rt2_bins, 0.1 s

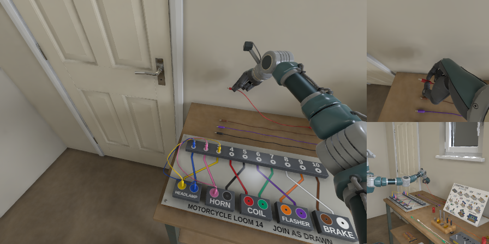R 778 -46 1006, -6 56 -82, 96 -19 -20, 1, tips 18 34 107, 19 54 108, 6 45 62, -10 43 56, -22 41 51. Base. Camera 135 17 1391, 70 18 -69, 24 -97 0

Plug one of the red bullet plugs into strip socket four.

0 125 125 138 122 127 139 255 128 128 128 128 128 128 128 128 128 128 128 128 128 128 128 128 128 128
